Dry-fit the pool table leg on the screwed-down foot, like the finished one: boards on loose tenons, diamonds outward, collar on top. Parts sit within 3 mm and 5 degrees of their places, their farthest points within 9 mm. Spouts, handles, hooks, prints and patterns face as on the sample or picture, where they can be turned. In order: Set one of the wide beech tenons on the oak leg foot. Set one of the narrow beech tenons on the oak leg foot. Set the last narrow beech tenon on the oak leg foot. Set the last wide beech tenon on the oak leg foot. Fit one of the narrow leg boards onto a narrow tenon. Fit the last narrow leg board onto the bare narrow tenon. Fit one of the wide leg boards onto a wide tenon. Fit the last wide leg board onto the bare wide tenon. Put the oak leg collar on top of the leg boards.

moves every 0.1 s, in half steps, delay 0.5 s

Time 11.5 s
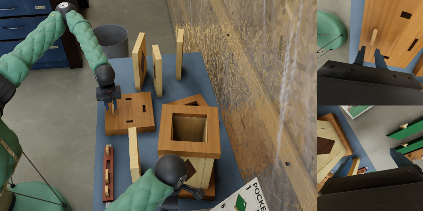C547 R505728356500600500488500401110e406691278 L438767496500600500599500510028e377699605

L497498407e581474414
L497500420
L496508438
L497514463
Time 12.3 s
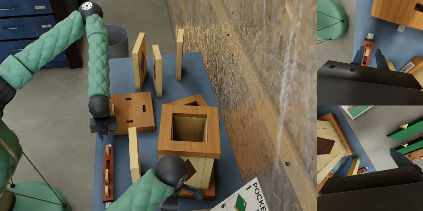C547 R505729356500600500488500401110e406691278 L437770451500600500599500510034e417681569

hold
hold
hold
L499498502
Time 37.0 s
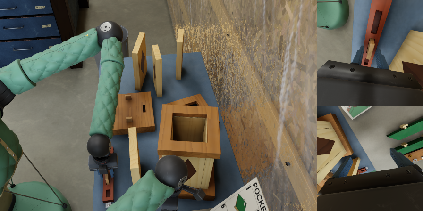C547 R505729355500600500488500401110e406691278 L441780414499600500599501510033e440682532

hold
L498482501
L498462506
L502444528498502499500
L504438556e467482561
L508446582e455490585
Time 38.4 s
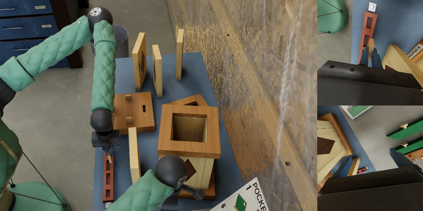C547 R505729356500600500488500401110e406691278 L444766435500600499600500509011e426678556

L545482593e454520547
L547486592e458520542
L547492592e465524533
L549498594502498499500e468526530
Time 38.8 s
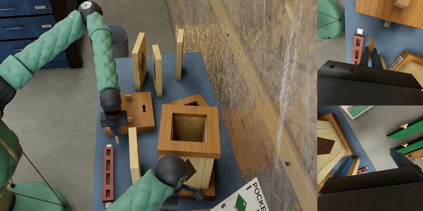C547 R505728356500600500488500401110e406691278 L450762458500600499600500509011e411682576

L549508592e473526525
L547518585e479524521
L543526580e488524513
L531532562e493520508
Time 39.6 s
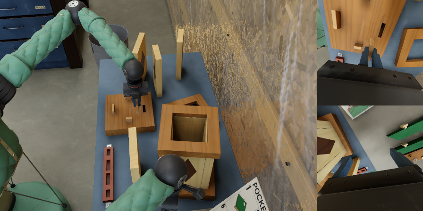C547 R505728356500600500488500401110e406691278 L471760499500600500600500510011e390692596

L498500499
hold
hold
hold
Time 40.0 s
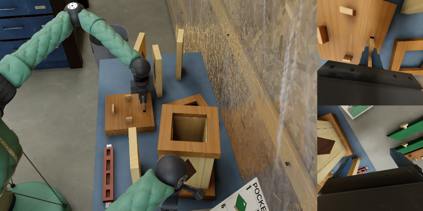C547 R505729356500600500488500401110e406692278 L476768509500600500600500510011e388696598

hold
L497496495
hold
hold
L499496498
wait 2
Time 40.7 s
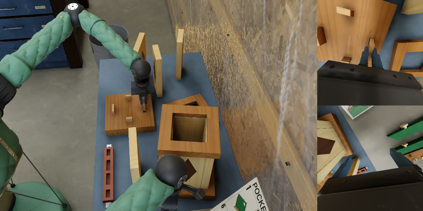C547 R505729356500600500488500401110e406692278 L477770510500600500600500510011e388697598

L498498499
L498502499
L498508499500498500500
L498510499
L498512499
L498510499
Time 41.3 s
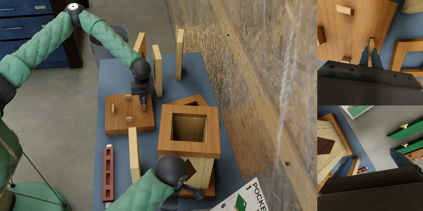C547 R505729356500600500488500401110e406692278 L477770509500600500600500510011e388697598

L498508499
hold
hold
L499516498
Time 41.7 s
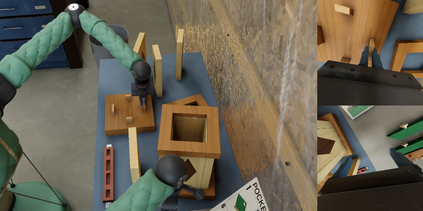C547 R505729356500600500488500401110e406692278 L477772509500600500599500511011e388698598

L498526499
L498532499
L498536499500502500500e515504492
L498534499
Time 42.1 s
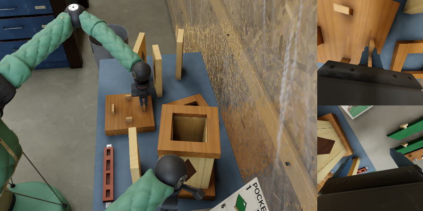C547 R505729356500600500488500401110e406692278 L477772509500600500599500511011e388698598

L498528499
L498522499
L498518499
L498502499
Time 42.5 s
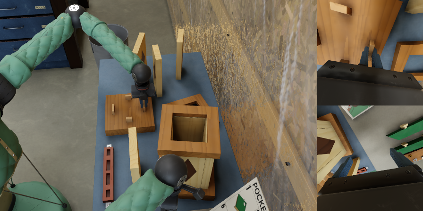C547 R505728356500600500488500401110e406692278 L477776509500600500599500510011e389699598

L498488499500500500517
L498486499
hold
hold
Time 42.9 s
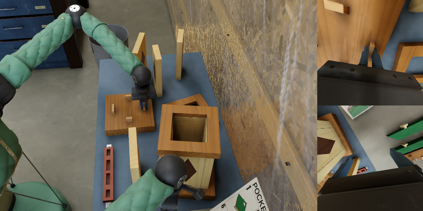C547 R505729356500600500488500401110e406692278 L477779509500600500600500510011e390699598

hold
hold
hold
hold
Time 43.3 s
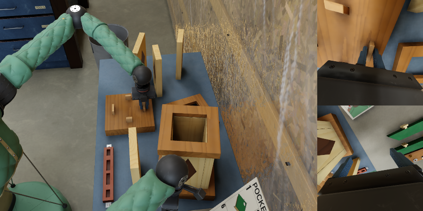C547 R505729356500600500488500401110e406692278 L477778509500600500600500510028e389699598

hold
R496492499 L496490499
R496484499e510492509 L496482499e513482491
R498474499e510482509 L499474498e513470491
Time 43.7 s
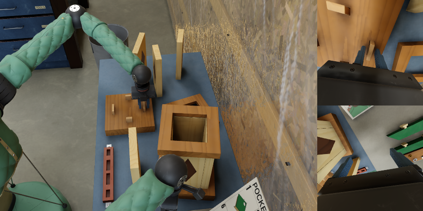C547 R505728356500600500488500401110e406691278 L477777509500600500600500510028e389699598

R499464498e510472509 L499464498e516464490
R497460497e510468509 L498458499e513462491
R498448499e509460511 L498448499e512456493
R498442499e511458512 L498442499e511454493
R496444499e511458512 L496442499e513454491
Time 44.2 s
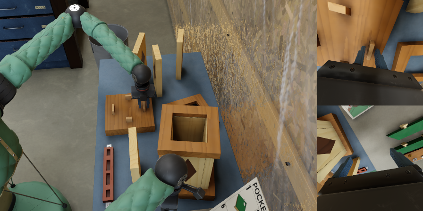C547 R505726356500600500488500401110e406688278 L477775509500600500600500510028e389695598

R497450497e509460511 L499450498e513454491
R499458498e509466511 L499458498e516460490
R499460498e511470512 L498458499e513462491
R498462499e512470510 L498460499e513462491
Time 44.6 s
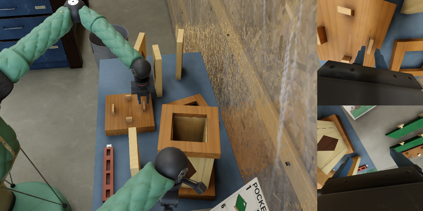C547 R505717356500600500488500401110e406679278 L477765509500600500600500510028e389686598

R496456499e510466509 L496456499e513460491
R496454499e510464509 L496454499e513458491
R496454499e509462511 L496452499e513456491
R497460497e511468512 L499458498e516460490
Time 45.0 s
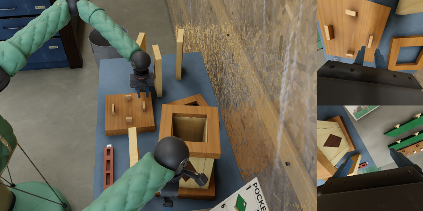C547 R505707356500600500488500401110e406670278 L477756509500600500600500510028e389677598

R499462498e511472512 L499460498e516462490
R499462498e511472512 L499462498e515464492
R496460499e511468512 L498460499e515464492
R496458499e512466510 L498458499e513460491
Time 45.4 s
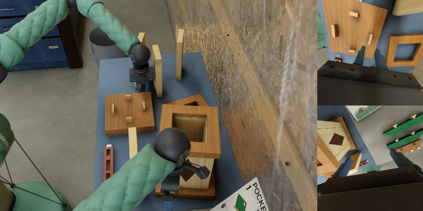C547 R505699356500600500488500401110e406663278 L477748509500600500600500510028e388671598

R496454499e511462512 L496452499e513456491
R497454497e511464512 L496452499e516458490
R497454497e511464512 L498452499e516456490
R499456498e511464512 L499454498e516456490
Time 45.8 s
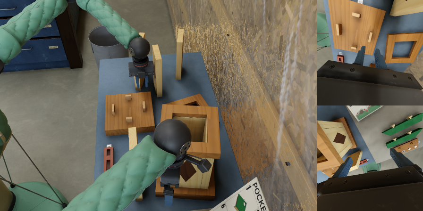C547 R505691356500600500488500401110e406655278 L477740509500600500600500510028e389662598

R498458499e511466512 L497458497e516460490
R498456499e511464512 L497456497e516458490
R496456499e511464512 L498456499e516456490
R497460497e511468512 L498460499e516458490
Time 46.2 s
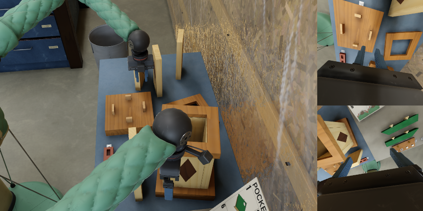C547 R505682356500600500488500401110e406646278 L477730510500600500600500510028e388653598

R497468497e512472510 L496466499e516462490
R497478497e512482510 L497478497e516472490
L499488498
hold
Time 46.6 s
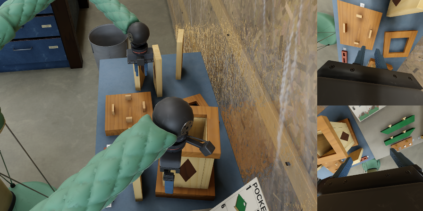C547 R505673356500600500488500401110e406636278 L477721509500600500600500510028e388644598

R498496499
hold
hold
L500496513
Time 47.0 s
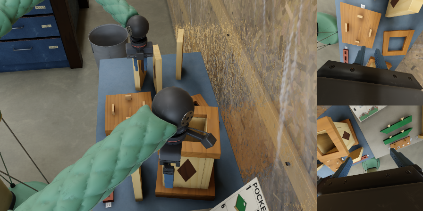C547 R505666356500600500488500401110e406629278 L477715509500600500600500510028e389636598

L508500530500498500500
L517504555500496500500
L524504572500496500512
L528506586e489508507
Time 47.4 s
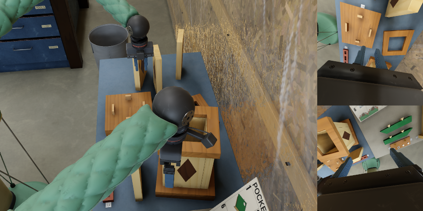C547 R505666356500600500488500401110e406629278 L477715509500600500600500510028e389636598

L529506588501498498516e495506503
L533506592501496498500e494510505
L530504587e499510502
L529500584e502504499
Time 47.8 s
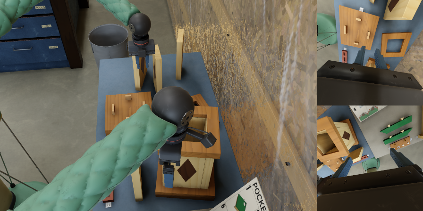C547 R505666356500600500488500401110e406629278 L480716518500600500599500511028e384639601

L525500577502498501500
L521504563502496499500
L515512546501496498503
L506516527
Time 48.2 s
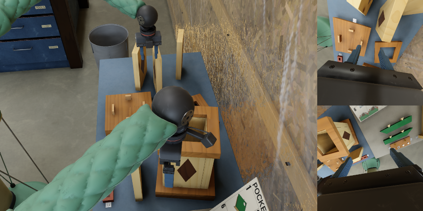C547 R505666356500600500488500401110e406629278 L486718535500600500599500513052e380641603

L501512509
L498504499
hold
hold
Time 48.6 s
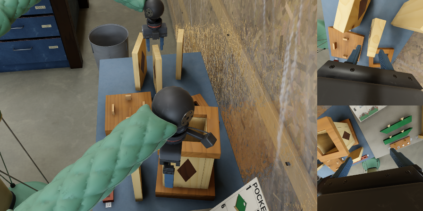C547 R505666356500600500488500401110e406629278 L493720553500600500599500515052e378643605

hold
hold
hold
L499510498
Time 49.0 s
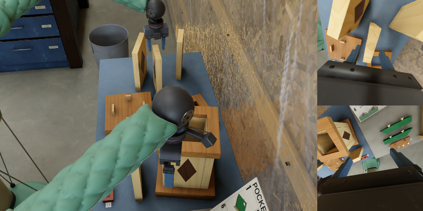C547 R505666356500600500488500401110e406629278 L494723556500600500599500516055e378644605

L499526498
L499544498e529502486
L499552498e532504485
L498544499e532506485
L496530499500500500460
L497512497500500500460
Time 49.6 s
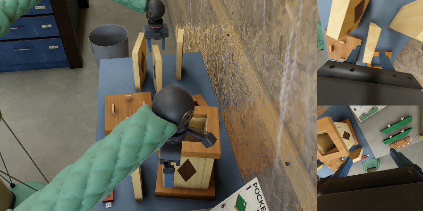C547 R505666356500600500488500401110e406629278 L494724556500600500599500516055e378644605

L496504499500500500460
L496498499500500500460
L496496499500500500470
hold
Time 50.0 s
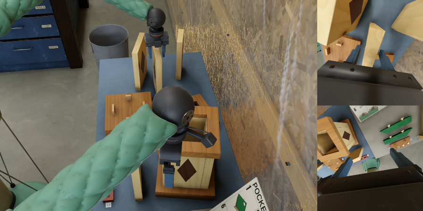C547 R505666356500600500488500401110e406629278 L494735556500600500599500516055e380645604

hold
hold
hold
L499480498500502500500
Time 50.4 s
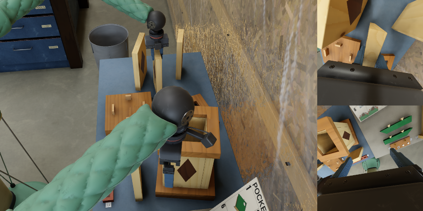C547 R505666356500600500488500401110e406629277 L494737556500600500599500516030e381646604

L497458497500506500500
L498434493500516500500
L495418490500528500500e508482494
L495424484501534498500e511480493
L491444481501536498500e513484491
L488462478500536500500
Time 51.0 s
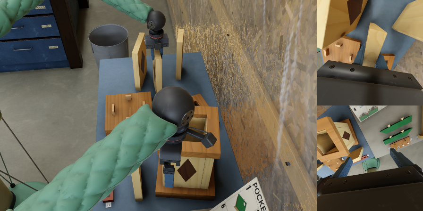C547 R505666356500600500488500401110e406629277 L494735556500600500599500515030e380645604

L485472474500536500500
L477478474500536500500
L469480472500538500500
L464482472500536500500
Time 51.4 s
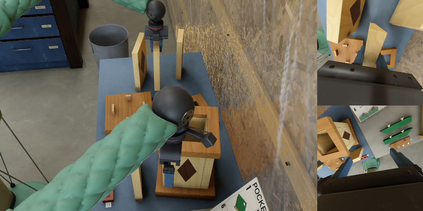C547 R505666356500600500488500401110e405629277 L493722554500600500600500497030e378643605

L460482473500536500500
L458484473500536500500
L457484470500536500500e498498501
L455486470500536500500e498498501
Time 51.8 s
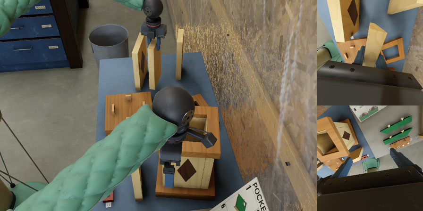C547 R505666356500600500488500401110e406629278 L490717549500600500595500470030e377642605

L454486471500536500500e495500503
L454486471500536500500e495502503
L453486469500536500500e495500503
L453486469500536500500e495500503
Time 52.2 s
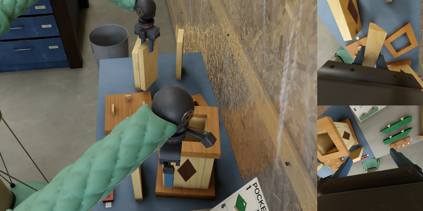C547 R505666356500600500488500401110e406629277 L482714544500600501583500445030e373644607

L451488468499538502500e498500501
L455490470499536502500
L456492472500536500500
L460498475500536500500
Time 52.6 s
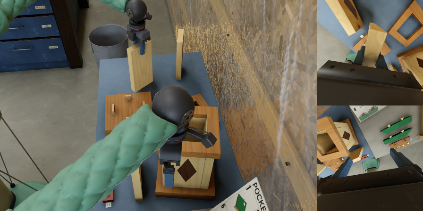C547 R505666356500600500488500401110e406629277 L473713538500600501565500424030e368644609

L465506479500532500500
L476512484500526500500
L486514490500522500500
L492512493500516500500
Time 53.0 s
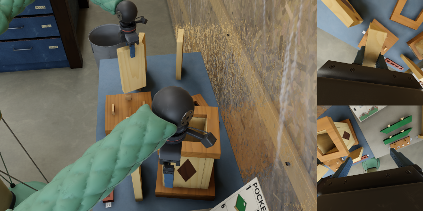C547 R505666356500600500488500401110e406629278 L463711531500600500542501409030e365646611

L495508496500510500500
L496500499
hold
L496494499500500500500
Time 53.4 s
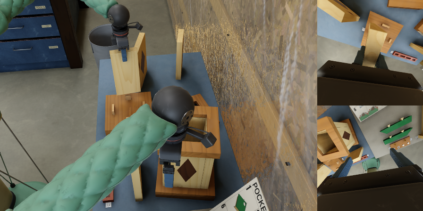C547 R505666356500600500488500401110e406629278 L456713527500600501519501402030e362647612

hold
L499494498
L499498498
L499504498500502500500
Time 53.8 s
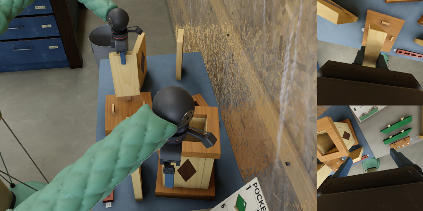C547 R505666356500600500488500401110e406629278 L456716527500600500511500401030e362648612

L499510498
L496510499
L496510499
L496508499
hold
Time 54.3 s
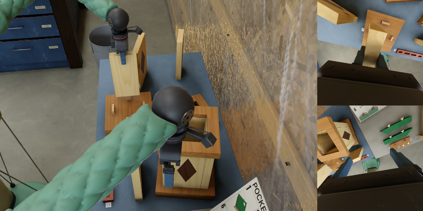C547 R505666356500600500488500401110e406629278 L456717526500600500510500401030e363648612

hold
L499504498
hold
L498506499
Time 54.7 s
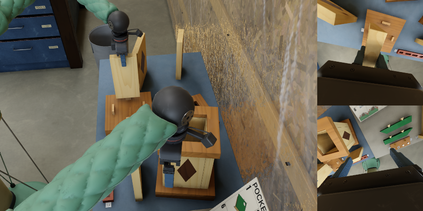C547 R505666356500600500488500401110e406629278 L456720526500600500510500400030e363649611

L496514499
L496524499e514494496
L496532499e519494493
L498534501
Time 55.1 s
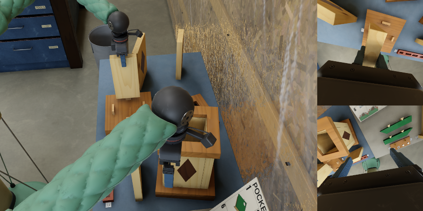C547 R505666356500600500488500401110e406629278 L456720526500600500510500400030e363649611

L496534501
L496530499500498500500
L496522499
L498516501
